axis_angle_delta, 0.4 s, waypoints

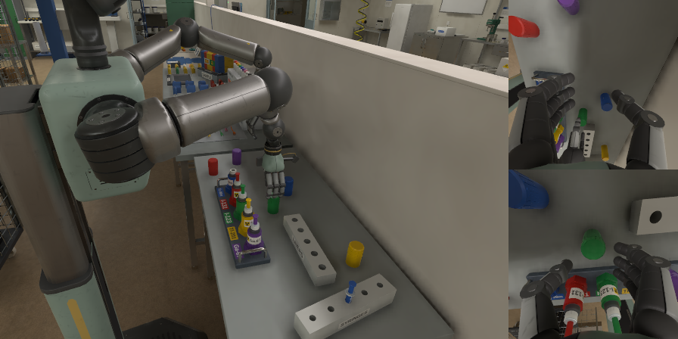R 546 60 103, -1 -3 -100, -17 -98 4, 63, tips 0 -42 145, 23 39 147, 0 39 147, -23 39 147. L 621 298 219, 1 0 -100, 99 -13 1, 56, tips 0 38 145, 23 -36 147, 0 -36 147, -23 -36 147. Base. Camera 84 -775 721, 37 79 -49, 91 -41 2

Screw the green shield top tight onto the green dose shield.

right position: 1.0 -0.2 -1.6; gripper: 5.7; thumb: 0.0 0.4 0.0; index: 0.0 -0.3 0.0; middle: 0.0 -0.3 0.0; ring: 0.0 -0.3 0.0
left position: 0.0 0.0 0.0; gripper: 5.6; thumb: 0.0 0.0 0.0; index: 0.0 -0.1 0.0; middle: 0.0 0.0 0.0; ring: 0.0 0.0 0.0
base: 0.0 0.0 0.0
